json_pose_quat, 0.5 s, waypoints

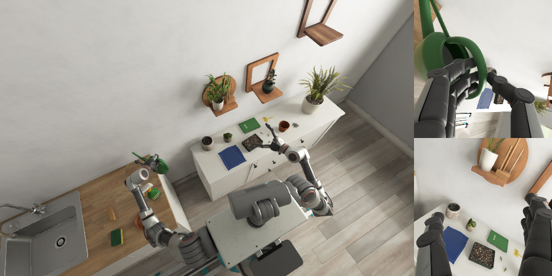R 458 -373 487, 94 28 -19, 34 -84 43, 126, tips 0 -75 145, 23 74 147, 0 74 147, -23 74 147. L 698 299 370, 63 -45 -63, 26 -64 72, 5, tips 0 14 144, 23 -17 147, 0 -10 146, -23 -14 147. Base. Camera 12 172 1543, 49 -18 -85, -45 -89 -6
{"right": {"position": [0.458, -0.373, 0.487], "rotation": [0.051, 0.718, 0.282, 0.634], "gripper": 0.126, "thumb": [0.000, -0.075, 0.145], "index": [0.023, 0.074, 0.147], "middle": [0.000, 0.074, 0.147], "ring": [-0.023, 0.074, 0.147]}, "left": {"position": [0.698, 0.299, 0.370], "rotation": [0.340, 0.866, 0.254, 0.264], "gripper": 0.005, "thumb": [0.000, 0.014, 0.144], "index": [0.023, -0.017, 0.147], "middle": [0.000, -0.010, 0.146], "ring": [-0.023, -0.014, 0.147]}, "base": [0.000, 0.000, 0.000]}

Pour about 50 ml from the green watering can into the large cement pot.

{"right": {"position": [0.457, -0.373, 0.487]}, "left": {"position": [0.686, 0.173, 0.372], "rotation": [0.360, 0.878, 0.217, 0.228], "gripper": 0.000, "thumb": [0.000, -0.007, 0.134], "index": [0.023, -0.004, 0.142], "middle": [0.000, 0.001, 0.142], "ring": [-0.023, -0.002, 0.142]}}
